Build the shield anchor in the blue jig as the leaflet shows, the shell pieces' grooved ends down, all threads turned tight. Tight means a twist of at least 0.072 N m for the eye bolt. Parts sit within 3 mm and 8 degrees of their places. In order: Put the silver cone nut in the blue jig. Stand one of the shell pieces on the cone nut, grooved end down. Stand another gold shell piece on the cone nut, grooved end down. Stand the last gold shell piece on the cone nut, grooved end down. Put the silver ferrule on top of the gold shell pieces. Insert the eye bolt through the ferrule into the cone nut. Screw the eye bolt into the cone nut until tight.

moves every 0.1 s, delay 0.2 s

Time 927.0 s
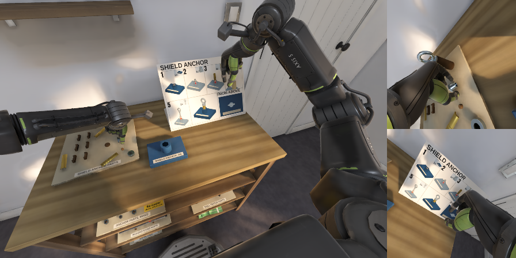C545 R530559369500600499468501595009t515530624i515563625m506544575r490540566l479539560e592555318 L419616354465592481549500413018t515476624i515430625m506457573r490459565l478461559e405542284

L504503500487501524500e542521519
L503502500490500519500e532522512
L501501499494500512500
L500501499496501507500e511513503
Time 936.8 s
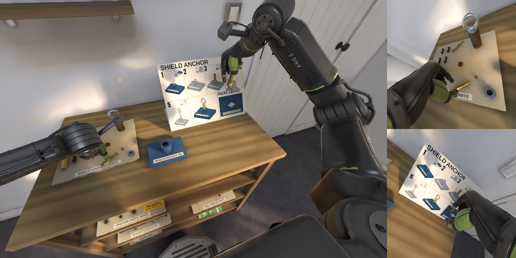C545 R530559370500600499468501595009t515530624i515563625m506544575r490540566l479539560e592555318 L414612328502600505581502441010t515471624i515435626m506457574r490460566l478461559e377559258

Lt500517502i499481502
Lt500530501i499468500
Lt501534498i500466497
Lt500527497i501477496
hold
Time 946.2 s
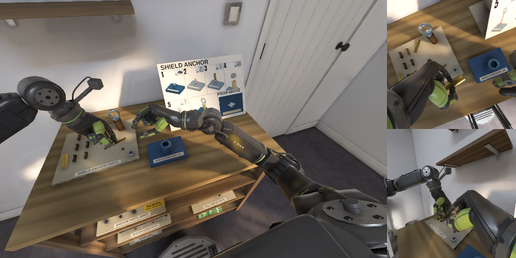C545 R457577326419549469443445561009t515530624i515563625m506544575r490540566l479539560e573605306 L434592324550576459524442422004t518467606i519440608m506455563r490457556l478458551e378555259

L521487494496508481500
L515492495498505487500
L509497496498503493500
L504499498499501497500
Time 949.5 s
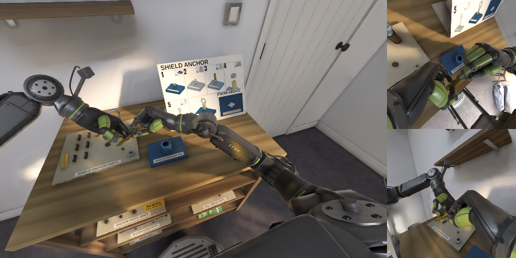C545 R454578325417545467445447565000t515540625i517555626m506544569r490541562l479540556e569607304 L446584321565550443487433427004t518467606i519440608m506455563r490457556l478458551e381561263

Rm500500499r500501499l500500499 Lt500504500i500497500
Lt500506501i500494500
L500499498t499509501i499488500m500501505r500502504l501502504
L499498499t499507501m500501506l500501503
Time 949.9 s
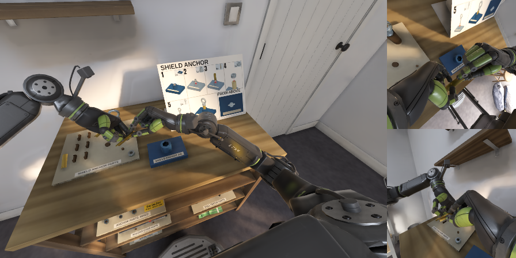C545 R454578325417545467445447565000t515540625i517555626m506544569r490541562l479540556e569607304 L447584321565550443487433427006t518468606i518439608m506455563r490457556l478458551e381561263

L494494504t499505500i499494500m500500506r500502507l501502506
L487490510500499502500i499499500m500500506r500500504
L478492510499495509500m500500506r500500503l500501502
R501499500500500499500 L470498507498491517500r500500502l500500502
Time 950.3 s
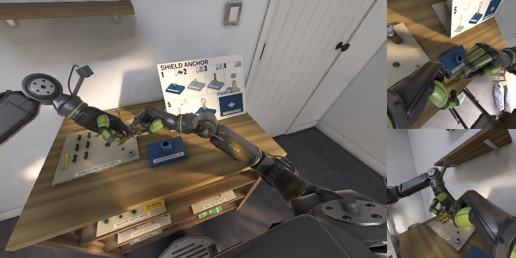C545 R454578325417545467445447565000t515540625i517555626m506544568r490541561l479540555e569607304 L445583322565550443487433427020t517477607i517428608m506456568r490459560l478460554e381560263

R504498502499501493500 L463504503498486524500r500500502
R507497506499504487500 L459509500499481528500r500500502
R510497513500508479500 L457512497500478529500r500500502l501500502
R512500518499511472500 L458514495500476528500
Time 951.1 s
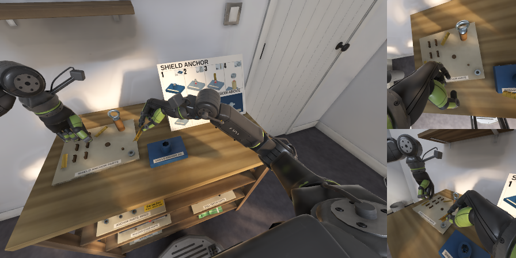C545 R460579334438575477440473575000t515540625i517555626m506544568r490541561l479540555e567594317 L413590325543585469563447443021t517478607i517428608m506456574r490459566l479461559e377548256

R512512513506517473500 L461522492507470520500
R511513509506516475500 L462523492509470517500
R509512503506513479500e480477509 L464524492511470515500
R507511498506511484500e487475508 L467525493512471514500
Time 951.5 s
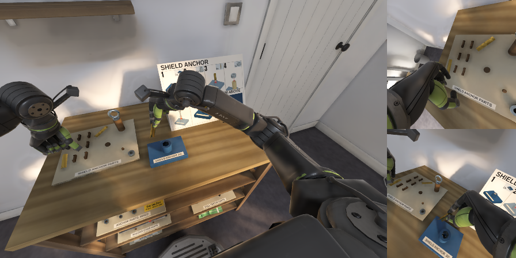C545 R466584342471596493453492588000t515540625i517555626m506544568r490541561l479540555e558579325 L394599323522597491594477474021t517478607i517428608m506456574r490460566l479461560e374549251

R506507496504507490500t502505498i501495498r500500499e494478506 L474523494511475511500
R504504496502504495500e496486503 L482521495510480508500
R502501498501502497500i500494498e497491502 L489514497507486505500
R501500498t501505499i500495498m500500499 L495509498504492503500
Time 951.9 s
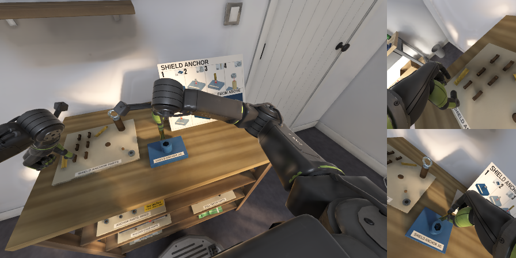C545 R470589343496600504467495594000t515540625i517555626m506544568r490541561l479540555e552568329 L378612321499599515599498517021t517478607i517428608m506456574r490460566l479461560e373556249

Re500493501 L499504499502496501500
R501499499500500500500
Re501494501
L501499499500500501500
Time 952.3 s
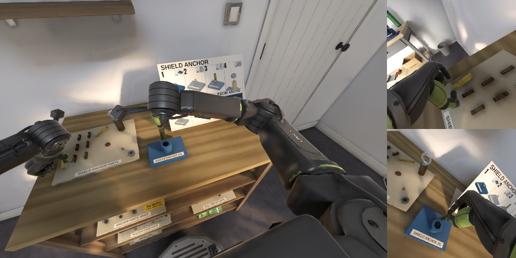C545 R470590342498600505468495595000t516540625i516555625m506544567r490541560l479540555e552566330 L375616320494598520596500528021t517478607i517428608m506456574r490460566l479461560e373558249

hold
hold
hold
hold
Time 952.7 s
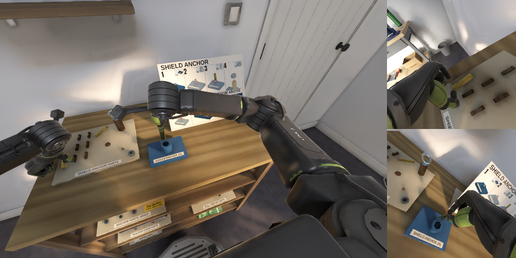C545 R470590342498600505469495595000t516540625i516555625m506544567r490541560l479540555e552565330 L374616320493598520596501528021t517478607i517428608m506456574r490460566l479461560e373558249

hold
R502499499 L502498500
hold
R502499500 L502498500
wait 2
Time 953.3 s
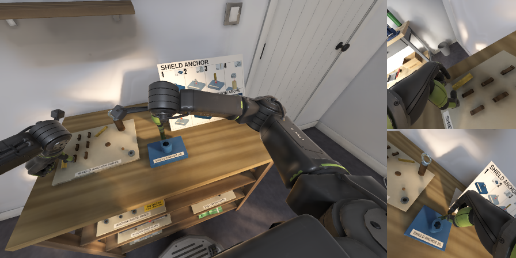C545 R470590342498600505469495595000t516540625i516555625m506544567r490541560l479540555e552565330 L375616321493598520596501528021t517478607i517428608m506456574r490460566l479461560e373558249

R503500498498495499500 L501508499t500497500i500501500
R505501497495492498500 L501517499501501500500t500497499i500503499l500500499
R505501495496494499500 L501517499t500496500i500503500l500501500
R504500494 L501511499t500498499i500502499
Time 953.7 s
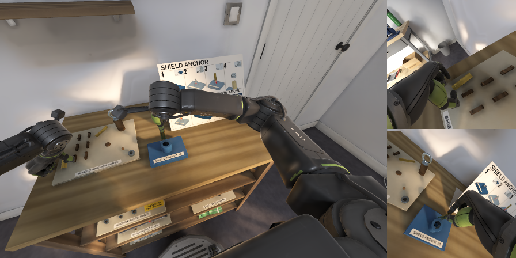C545 R471590342499600502464498593000t516540625i516555625m506544567r490541560l479540555e554565330 L375618321493598520596501528019t517477607i517429608m506456574r490460566l479461560e373559249

R503500495 L501505499t500499500i500501500
R502501497 Lt500500499i500502499l501500500e501497503
R501503499 Lt500498499i501504499m500500497r500499498l501499498
R500504500 Lt500495499i501506498r500500497l501500497
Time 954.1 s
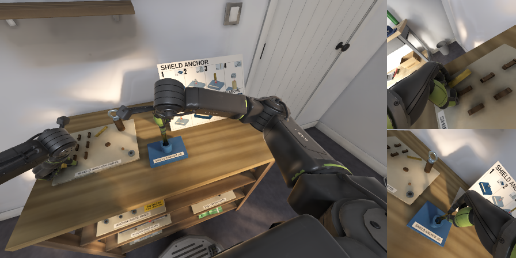C545 R472591340500600500461500592000t516540625i516555625m506544567r490541560l479540555e555565330 L375622321493598521596501527015t517474606i517431607m506456574r490460566l478461560e373561249

R500505501 Lt500500501i500499501m500500501r500500501l500500501
R501505501t500505498l500500499 Lr500500502l500500502
R501507500 Lm500500502r500500502l500500502
R501509500 Lt499502502m500500501
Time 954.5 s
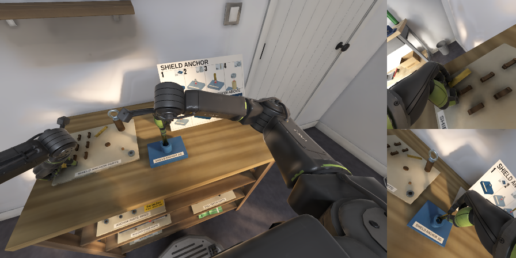C545 R472593340500600500461500592000t516540625i516555625m506544567r490541560l479540555e555566329 L375623321494598521596501527011t517472605i518436606m506456572r490460564l479461558e373560249

R501509500 Lt499502502
R501507499 Lt499503502i499498501
R501505499
hold
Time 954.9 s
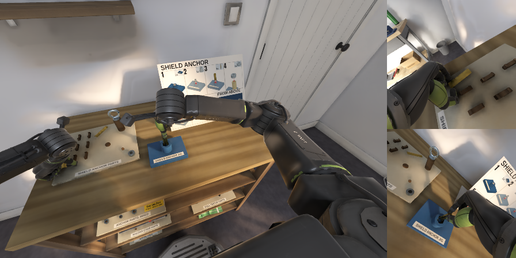C545 R472597341500600500461500592000t515540624i516555625m506544567r490541560l478540554e556568329 L375623321493598521596501527013t517473606i517433607m506456574r490460566l479461560e373560249

hold
R500499500
hold
R501499499
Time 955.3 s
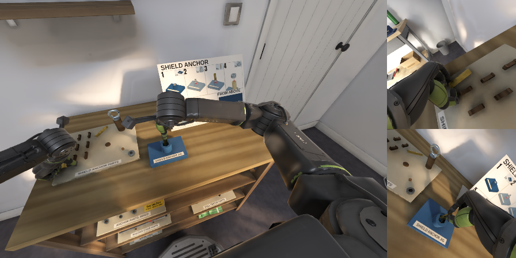C545 R472598341500600500461500592000t515540624i516555625m506544567r490541560l478540554e556569329 L375622321493598521596501527014t517474606i517432608m506456574r490460566l479461560e373560249

Lt499503501
hold
hold
Rt500503499i500497499 L502501499t500497501i500505500
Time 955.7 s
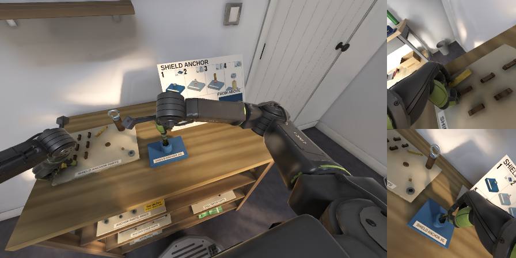C545 R472599341500600500461500592000t515540624i516555625m506544567r490541560l478540554e556569329 L375622321493598521596501527014t517474606i517432608m506456574r490460566l479461560e373560249

R500498499t500499500i500499500 L502502499t500497500
Rt500498500i500502500
R500498500t500496500i499504500 Lt500497500i501505500
R500497500t500492500i499509500m500500502r500500502l500500501 Li501505500
R500495500t500492500r500499503l500499503 Lt500501500
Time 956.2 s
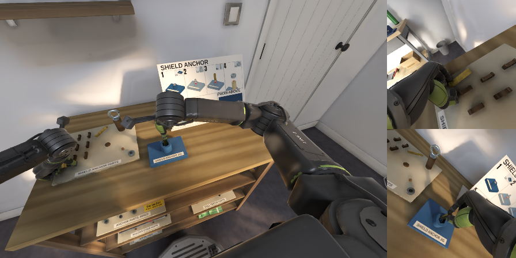C545 R472598340500600500461500592000t515538625i516555625m506544567r490541560l478540554e556569329 L375623321493598521596501527011t517472606i518436608m506456574r490460566l479461560e373560250

R501488499500501500500t500495500i499505500m500500502r500499505l501498503 Lt500502500i501505500
R501481499499504501500m500500502r500499503l501498503 Li500505500
R501480499496514505500m500500502r500500502l500500502e492489502
R502482499493525508500m500500502r500500502l500500502e493481503 Li500505500
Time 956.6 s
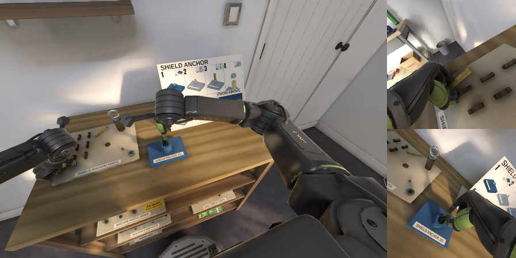C545 R472596341500600500461500592008t515531625i515563625m506544569r490540563l478539556e555567329 L375623321493598521596501527009t518472606i519440608m506456574r490460566l479461560e373560250

R503483498491530509500m500500502e496471504 Li501505500
R504482498489532509500m500500502e495466503
R504482497487532509500m500500502e497466501 Li500501499e500502500
R504482497486532508500m500500502e499466500 L502502500500500500500t499496499i500502498m500500499r500500499l500500499
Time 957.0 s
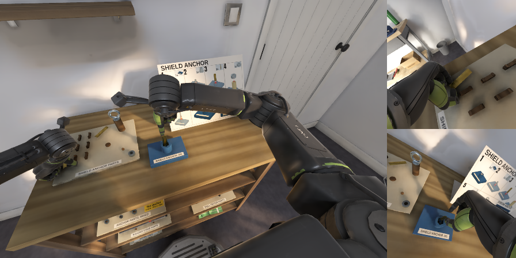C545 R472587340486599492498508600008t515530625i515564625m507544572r490540566l479539559e552555331 L374623321493598521596501527008t518474606i519444608m506456574r490460566l479461560e373560249

R505483497485532507500e499466498 Lt500494498i501504497m500500497r500500497l501500497
R505484495484531506500e502468497 Lt500494498i501506497
R505489491482530506500e502473496 Li501507497m500500497r500500497
R503493489480529505500e503474495 Lm500500497r500500497l501500497
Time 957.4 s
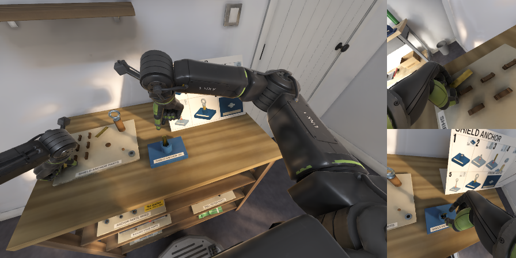C545 R472581339470594483537528589008t515530625i515564625m507544574r490540566l479539559e552544331 L375623321493597521596501527006t517472606i519444608m506456573r490460565l479461559e373560250

R500503489478528504500e502486497 Lm500500497
R498511490477528504500e500505501 L500501499
R497515493477526503500e500515503 L500496499m500500497r500500497l500500498
R497515495477524502500e501519503 L501490499
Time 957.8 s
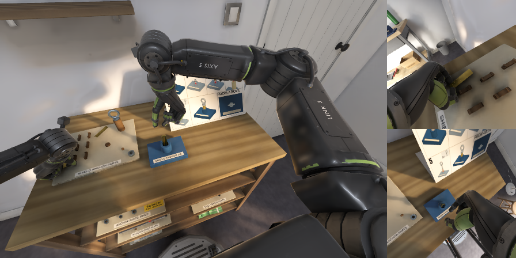C545 R472579334451583473569555546008t515530625i515564625m507544574r490540566l479539559e553535329 L375623321493597521596501527005t517470606i518443608m507456569r490460561l479461555e373560250

R498512495480519501500e499518503 L508483499499505498500t500498498i501507496m500500497l500499498
R499509496485513501500 L518480500498511495500t500500499i501505498m500500497r500499498
R500506497490509501500 L532478501498519491500i501504498m500499498r500498499
R501504498493506500500 L544479502497526487500m500499500l500499500
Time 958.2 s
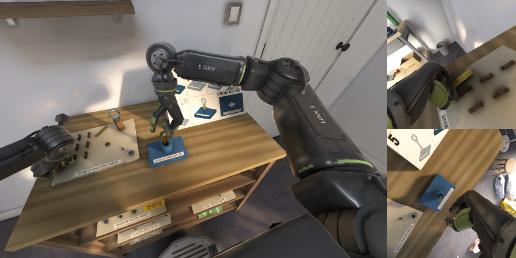C545 R471584331440573468576565506008t515530625i515564625m507544574r490540566l479539559e554541330 L376619320495598520597500524005t517470606i518443609m507456566r490460559l479461553e373558249

R501502499495503500500 L550480503499530485500i501504498m500500501r499499501l500499501
R500501499497502500500 L551482503501530484500t500498499i501505497
L551485503503529483500r500499500l500499500
L553487503505529482500t501497498i501506497m500500499r500499498l500499499e497499493
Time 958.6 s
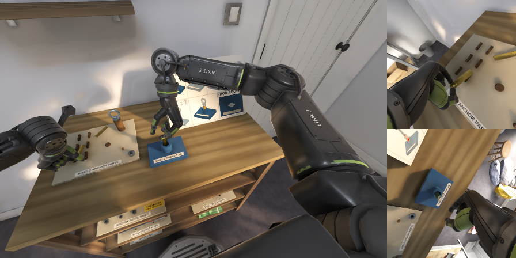C545 R470586331436569465575565490008t515530625i515564625m507544574r490540566l479539559e553544330 L394611322519597515598483489006t517471606i519444608m507455565r490459558l479459553e372555246

L554489503508528482500t501496498m500499498l500499498e498502494
L553489503510527481500i501507496e498506494
L553491503511525480500m500499498r500499499
L553493503512524480500t500496497
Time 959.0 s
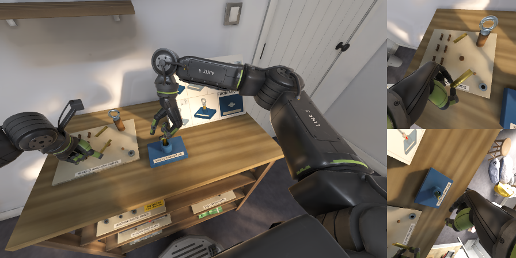C545 R470586331436568465575565489008t515530625i515564625m507544574r490540566l479539559e553545331 L421605323551586505573461443006t518470607i519443609m507455564r490458557l478458552e370556243

L551494503514522480500
L547497503514518481500
L539499502513514484500
L531500501511510487500
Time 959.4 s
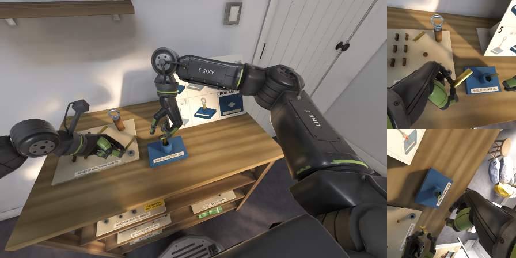C545 R470586331436568465575565489008t515530625i515564625m507544574r490540566l479539559e553544330 L444601324574567498535458416006t518470607i518443609m507455563r490457556l478458551e371562243

L521501501507507491500e503509503
L512501500504504495500t499498497i501507496
L506501500t499500498i501505497
L504501499501500499500t499501498i501504497m500501502r500501501l501501501
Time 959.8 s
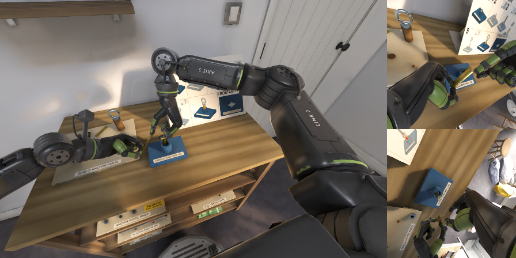C545 R470586331436568465575565489008t515530625i515564625m507544574r490540566l479539559e553545330 L456601324583555494516466407005t518470607i518443609m507455563r490457556l478458551e372567244

Lm500501503r500501502l501501502
Li501504498
Lm500500502r500501502
hold
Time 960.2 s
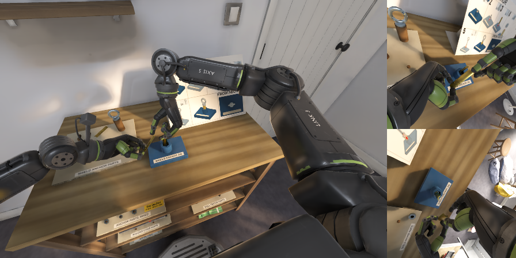C545 R470586331436568465575565489008t515530625i515564625m507544574r490540566l479539559e553545330 L457601324584554495515467407006t517471606i519444608m507456565r490458558l479459552e372568244

hold
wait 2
L500499499
hold
hold
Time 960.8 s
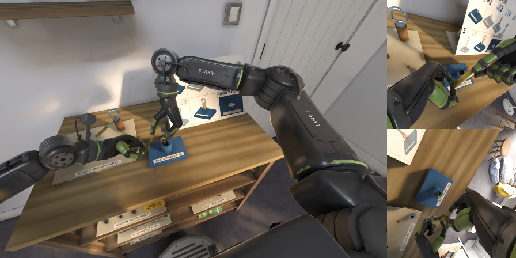C545 R470586331436568465575565489008t515530625i515564625m507544574r490540566l479539559e553545330 L457601324584554495515467407007t517472606i519444608m507456566r490459559l479459553e372568244

hold
R498500500496498497500
R495501501492497494500
R493503502490496492500
R493504501490496492500e471499498
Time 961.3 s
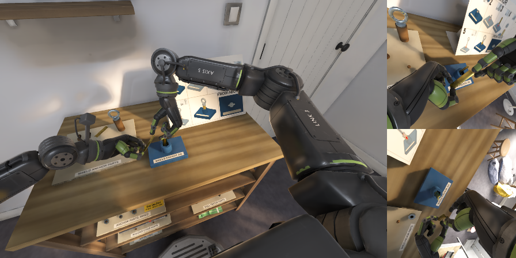C545 R469586331437569463577563488008t515530625i515564625m507544574r490540566l479539559e551545331 L457601324584554495515467407007t517472606i519444608m507456566r490459559l479459553e372568244

R494504498494498495500e480496498
R496503496e490495499
R499502496500500500500
L502499499
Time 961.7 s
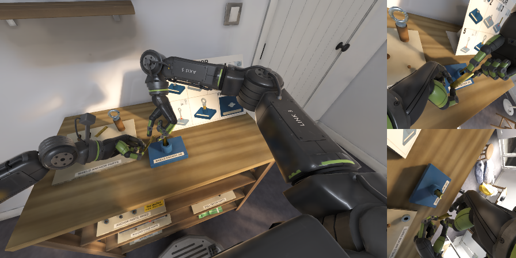C545 R467588331447569451583553484008t515530625i515564625m507544574r490540566l479539559e541544330 L457602324584554495515467407007t517472606i519444608m507456566r490459559l479459553e373568244

hold
hold
Rt500505500i500496500
Lt501499499m500500501l500500501
Rt500505500i500495500
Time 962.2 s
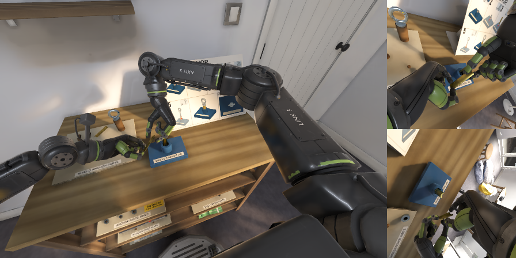C545 R466589330447569451583553484008t515530625i515564625m507544574r490540566l479539559e540544330 L457601324584554495515467407007t517472606i519444608m507456566r490459559l479459553e372568244

Rt500505500i501495500
Rt500505500i501495500
Rt500505500i501495500
Rt500502500i500495500
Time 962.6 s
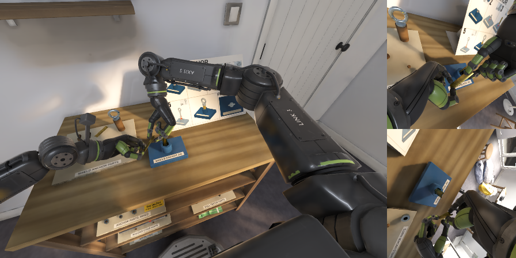C545 R466589330447569451583553484000t515536625i516558626m507544574r490540566l479539559e540544330 L457601324584554495515467407007t518472606i519444608m507456567r490459559l478459554e372568244

Rt500502499i500497500
Rt501507498i501496498m500500499r500500499l500501500
Ri501496498m500500497r500500497l500501498
Rt501509498i501495498l501500497
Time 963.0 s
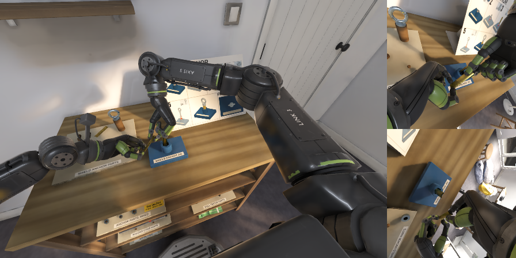C545 R466589330447569451583553484000t515538625i516554626m507544574r490540566l479539559e540544330 L457601324584554495515467407007t518472606i519444608m507456567r490459559l478459554e373568244

Rt501507498m500500497r500500497l501500497
Rm500500497r500500497
Rm500500497l500501498
hold
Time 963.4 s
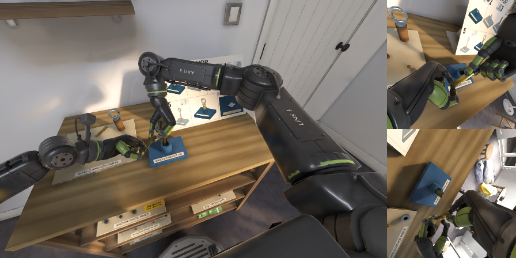C545 R466589330447569451583553484000t515540625i517555626m507544571r491540563l479539557e540544330 L457601324584554495515467407007t518472606i519444608m507456567r490459559l478459554e372568244

Rm500500498r499501498 L501498498t500499500i500502499
L501498497t501500500i500501500
L501498496t500503500i500498500
L501498497t499505501i500496500
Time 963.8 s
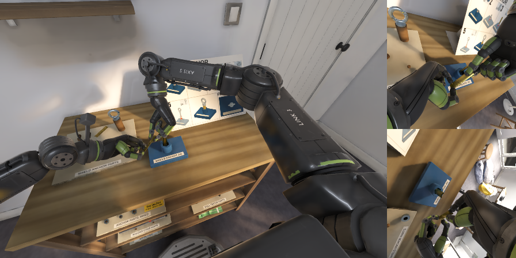C545 R466589330447569451583553484000t515540624i517555626m507544568r490541560l479540555e540544330 L457601324584554495515467407007t518472606i519444609m507456567r490459559l478459554e372568244

Lt498510501i498483499m500500502r500500502l500501501
Li498482498m500501504r500500503l500500502
L497496500t499501500i498488499m500501505r500500503l500500502
L489491500i500498499m500501505r500500503l500500502
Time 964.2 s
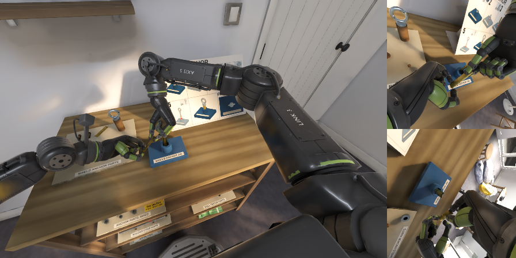C545 R466589330447569451583553484000t515540624i516555626m507544567r490541560l479540554e540544330 L457601323584554495515467407019t517479607i518434608m507456568r490459560l478460555e372568243

L479489501499499503500i500502500
L470491503496497508500r500500502l500500502
R501497498498503498500 L462496510493494513500r500500502
R502494497496508493500 L457501522491491518500l500500501
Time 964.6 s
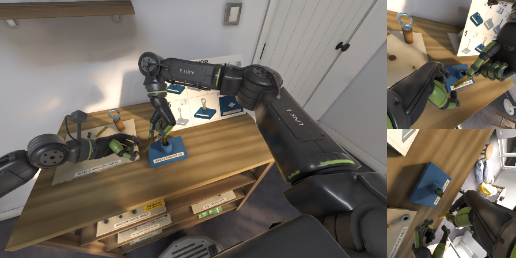C545 R466589330447569451583553484000t515540624i516555626m507544567r490541560l479540554e540544330 L450598324582556495518466408020t517478607i517428607m507457573r490459564l478460557e371564240

R504490495494514487500e490486497 L456505531490488521500r500501501
R505486493491519483500e490483496 L457507536491487522500r500501501l501501502
R506482491489523481500 L458509538492486522500
R507481491489526480500 L459510538493485522500l501501501
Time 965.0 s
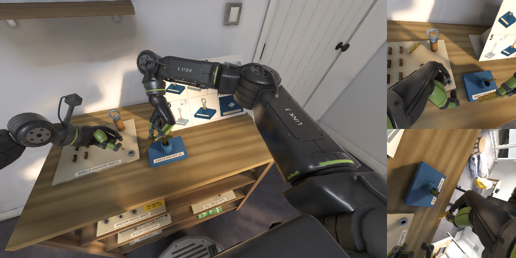C545 R467587329449572453586543471000t515540624i516555626m507544567r490541560l479540554e538541329 L433599333568573497537462415020t517478607i517428607m507457574r490459565l478460558e372560246

R508482491490528479500 L461512539495484522500e522487539
R509482491490529479500 L462513541496483522500
R510482492490530480500 L464514540497483521500
R511482492491530481500 L468516538499484520500
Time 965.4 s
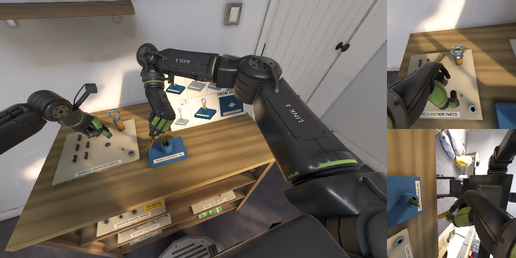C545 R469579325456581461572506431000t515540624i516555626m507544567r490541560l479540554e538537328 L411606352538592501569472433020t517478607i517428607m507457574r490460566l479461560e383553265

R512483493492531482500e524489500 L474516533500486518500
R513484494492531483500e528488499 L480514526500488515500
R515487496493532484500e534491498 L486510519501491511500
R516492500494533484500t500504499e537495497 L493507512502495507500
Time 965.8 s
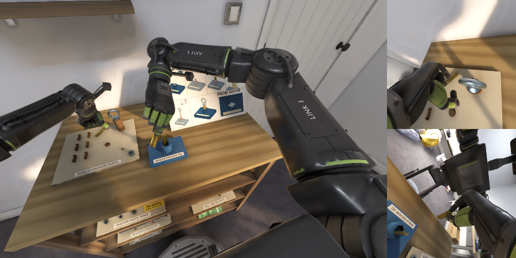C545 R473572323462587468537482409000t515540624i516555626m507544567r490541560l479540554e545533328 L397612366514599504585490449020t517478607i517428607m507457574r490460566l479461559e393554276

R514500504494533485500m500500501e534497496 L497504505501498504500
R510507507495533486500 L499502502
R505512509496534486500
R501514510497534487500 L500500499
